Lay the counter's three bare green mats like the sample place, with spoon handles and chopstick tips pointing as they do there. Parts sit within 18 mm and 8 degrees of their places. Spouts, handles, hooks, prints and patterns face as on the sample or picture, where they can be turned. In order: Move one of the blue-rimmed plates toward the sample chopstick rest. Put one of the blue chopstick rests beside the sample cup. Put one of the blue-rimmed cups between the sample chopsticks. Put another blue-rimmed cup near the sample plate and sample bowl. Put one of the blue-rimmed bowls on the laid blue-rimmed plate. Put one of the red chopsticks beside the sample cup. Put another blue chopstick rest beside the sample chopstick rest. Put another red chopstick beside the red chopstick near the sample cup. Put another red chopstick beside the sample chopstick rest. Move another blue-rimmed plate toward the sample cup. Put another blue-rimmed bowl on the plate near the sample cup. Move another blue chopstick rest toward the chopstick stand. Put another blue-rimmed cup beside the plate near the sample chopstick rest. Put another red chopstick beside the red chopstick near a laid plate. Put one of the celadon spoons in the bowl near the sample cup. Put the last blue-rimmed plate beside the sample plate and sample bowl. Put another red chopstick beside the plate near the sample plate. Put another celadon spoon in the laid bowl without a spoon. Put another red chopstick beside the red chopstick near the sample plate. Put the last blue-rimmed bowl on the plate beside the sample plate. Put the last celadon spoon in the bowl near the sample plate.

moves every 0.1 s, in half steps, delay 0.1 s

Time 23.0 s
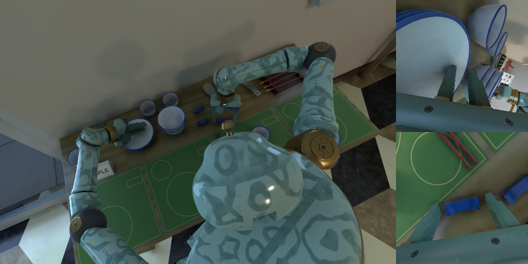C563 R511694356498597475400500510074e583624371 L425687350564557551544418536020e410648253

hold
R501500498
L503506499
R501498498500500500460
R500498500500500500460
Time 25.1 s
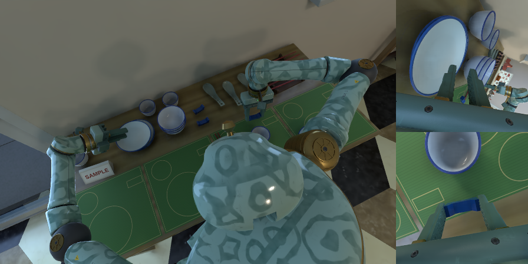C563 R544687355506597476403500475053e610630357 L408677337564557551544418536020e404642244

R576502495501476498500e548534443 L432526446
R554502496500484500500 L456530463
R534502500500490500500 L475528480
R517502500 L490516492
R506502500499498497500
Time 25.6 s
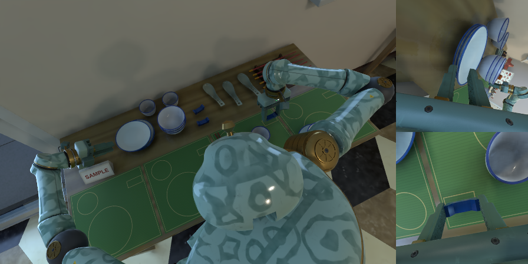C563 R558687355510597478408500460053e622637345 L396683327564557551544418536020e402643239

R501500498
hold
R500502500 L504500501
R500516500 L511506504
R501530498 L518512509
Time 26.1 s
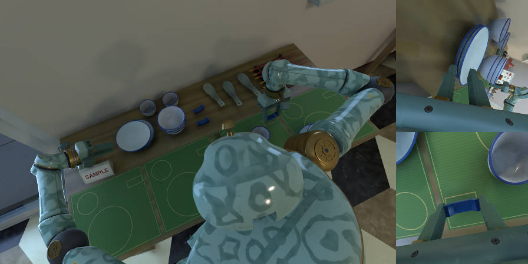C563 R558688355511597477408501460053e622637345 L396683327564557551544418536020e402643240

R501532498 L524518515
R500524500 L528522516502500501500
R500514500 L522518514
L512510508
L505510504
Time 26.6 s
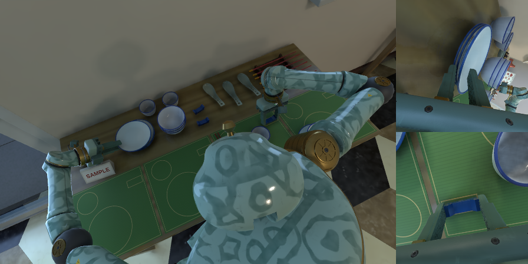C563 R559694355511597477408501460053e622637345 L401687330564558551545418536020e403646240

hold
hold
hold
R500500500500498500540 L502506501503500497480
R500500500500498500540
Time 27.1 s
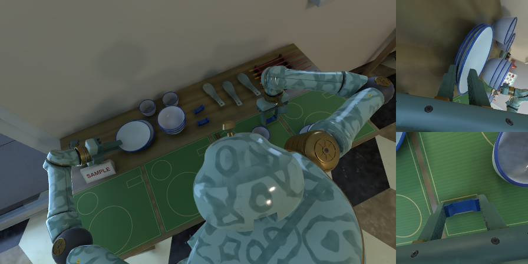C563 R559694355511597477409501460053e622637345 L401688330563559550546419537018e403646241

R500500500500500500537
hold
R500496500 L502506501
R500490500 L502504501
R496480501500502500500 L502496501
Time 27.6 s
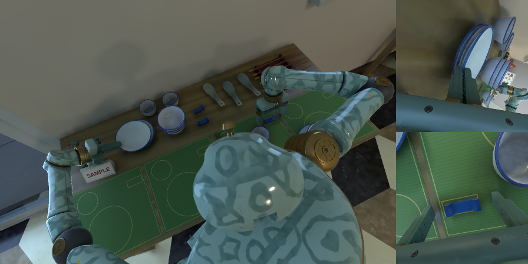C563 R559694355511597477409501459095e622637345 L401687331564558551545418536002e403646241

R489468502500506500500 L502484501
R473462505500514500500 L505468498
R452462510500524500500 L510454491499502502500
R435466515498534499500 L520452480500508500500
R426474516498538499500 L533460467500516500500
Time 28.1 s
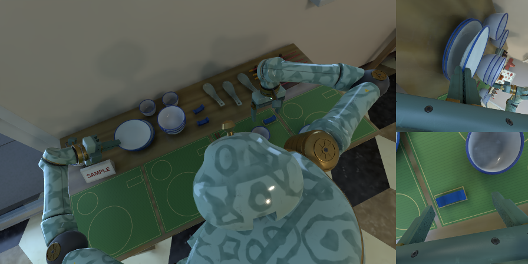C563 R551686356508597476404501472095e618634349 L403681330564558550546419536002e402644238

R424480517499540502500 L550470456503520499500
R422482517499540502500 L562482446501524498500
R422482517499540502500 L566492441501528498500
R421484518499540502500e449472535 L568498440501530498500
R421484518499540502500e449468530 L571500438501530498500
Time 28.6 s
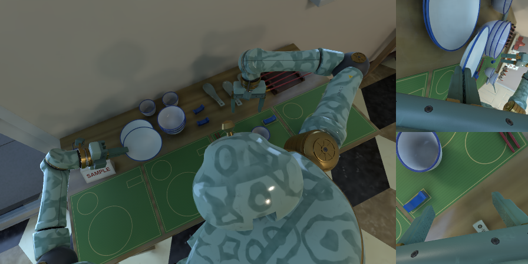C563 R530681361499596474400501507095e604627361 L417676318573558537552419526002e399641229

R423482519501540503500 L569502438500530500500
R421482518501540503500 L568502440500530500500
R421482518499540502500 L568506440499530497500
R421484518499540502500 L568508440499528497500
R421484518499540502500 L568510440501528498500
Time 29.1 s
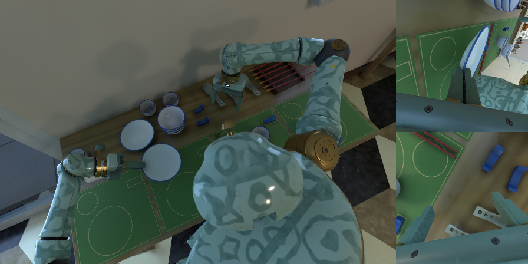C563 R509677365489596476409500542095e589620368 L435677303580558516557419512002e397642222

R423482519501542503500 L568512440501528498500
R423482519501542503500e445476510 L566514441501528498500
R421484518501540503500e438470507 L561518448500526500500
R421484518499540502500 L552524455500522500500
R423484519499540502500 L537530467499516497500
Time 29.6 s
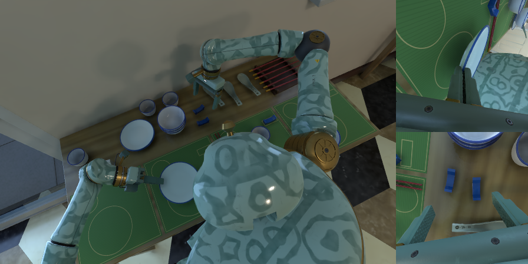C563 R489673370480596481430500572095e573613371 L452681289581559497558419498002e397644218

R423484519501540503500 L525534479499510497500
R423484519501540503500 L512532490
R423486519499542502500 L503528497500502500500
R423488519499542502500 L500520500
R423492519502540501500 L500514500
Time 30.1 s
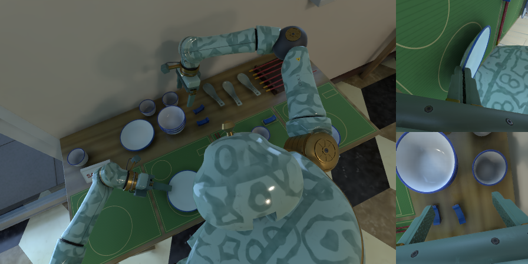C563 R468669374474596489461500592095e556609371 L456689285581557491557418494002e398648219

R422496521502540501500
R422500521499540502500e425488479 L501504498501500503500
R425508520499540502500e423496477
R425518520502538501500e424508475
R439522516502532501500e438514478
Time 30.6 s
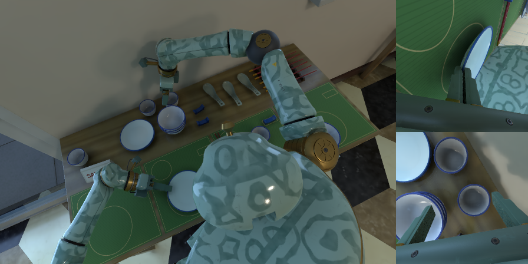C563 R447670379472596498496501600095e536606366 L456690285582557491556418494002e398649219

R459522513502522501500
R478514509501514503500
hold
hold
hold
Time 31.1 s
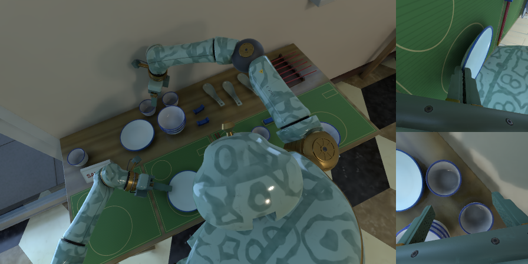C563 R439674381471596503511500599095e525609362 L456690285582557491556418494002e398649219

R500498500 L503500499501500503515
hold
hold
L500498500
R497498497 L498500499
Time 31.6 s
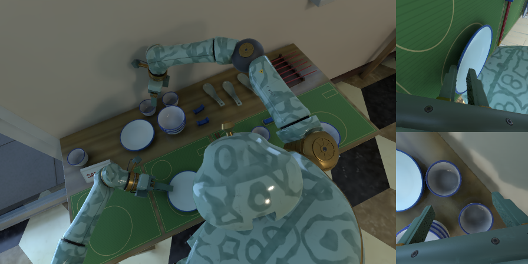C563 R439674381471596503511500599095e525609362 L457691285581557492557418494017e398649219

R491500495 L494502500
R479502488 L485500501
R462506482 L473498503
R452510479 L464492504
R451514478 L462484505501498503500
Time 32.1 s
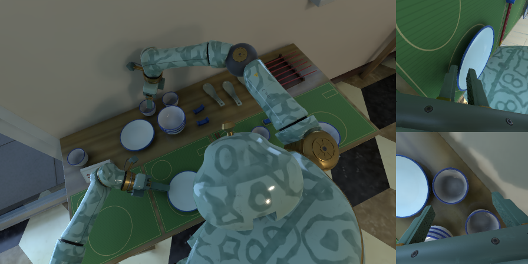C563 R433675378471596503510500599095e521611360 L452691286581558492557418494017e398649219

R458512481 L455474512503494510500
R471506485 L439466521507488517500
R486504493503500499500 L426466529509484522500
R494500498 L414466533511480527500
L409468535513478530500
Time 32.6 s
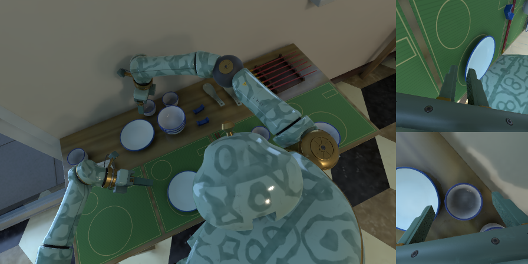C563 R425678374472596504510499599095e511615355 L437684290574568502568427496017e397642217

L408470537512478532500
L408472537512478532500
L408474537514476533500e498466495
L409476535514476533500
L408478537514476533500
